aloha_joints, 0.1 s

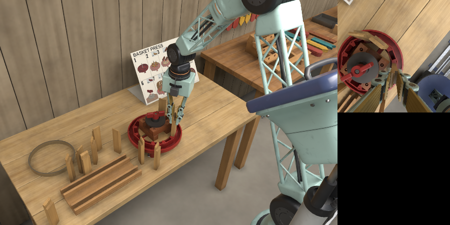R joints 6 25 117 0 38 54, 669 -65 177, 0 0 -100, -87 -50 0, 15. Torso joints 23. Base. Camera -66 687 1096, 55 -53 -64, -66 -75 6
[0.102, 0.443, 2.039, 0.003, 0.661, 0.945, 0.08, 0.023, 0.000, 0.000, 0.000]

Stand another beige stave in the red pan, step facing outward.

[0.102, 0.443, 2.039, 0.002, 0.662, 0.945, 0.18, 0.023, 0.000, 0.000, 0.000]
